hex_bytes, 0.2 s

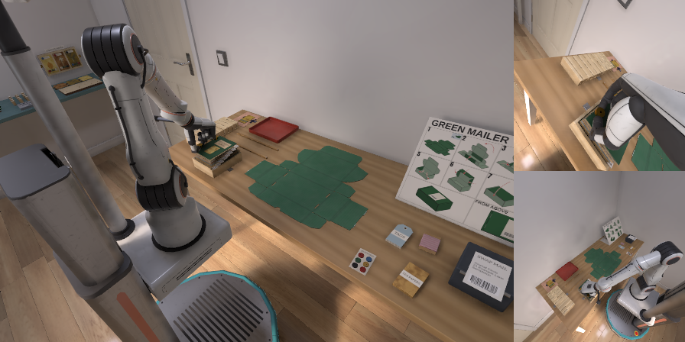R -316 661 1072, -1 100 0, 34 0 94, 7, tips 24 45 154, 25 85 155, 9 62 90, -14 59 80, -31 59 73. Base. Camera 749, -6 60 80, 99 10 0

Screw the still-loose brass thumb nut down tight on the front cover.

7F57F07F77F47E6B35FFF800800800800800800800800800800800800800800800800800800
